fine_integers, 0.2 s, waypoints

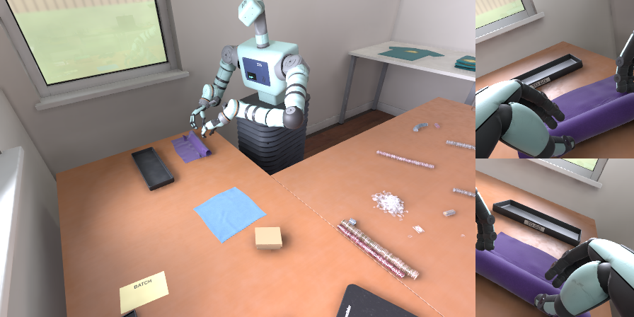R 473 -75 75, 23 41 -89, 96 -24 14, 20, tips 13 23 104, 18 56 105, 3 56 105. L 492 22 75, 7 -46 -88, -98 12 -14, 20, tips 12 -23 105, 18 -56 105, 3 -56 105. Base. Camera 1109 990 714, -52 -63 -57, -75 66 -5
47319,-7536,7520,-22447,-18164,-6615,2002,1289,2313,10431,1754,5591,10526,324,5561,10500,49209,2246,7497,18402,-21416,5943,2016,1243,-2309,10457,1773,-5589,10509,342,-5582,10497,0,0,0

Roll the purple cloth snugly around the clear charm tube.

47337,-7575,7513,-22450,-18171,-6593,2020,1283,2236,10447,1793,5654,10484,326,5500,10554,49197,2224,7478,18399,-21427,5926,2041,1643,-2409,10457,1773,-5889,10609,342,-5682,10597,-8,-4,-3
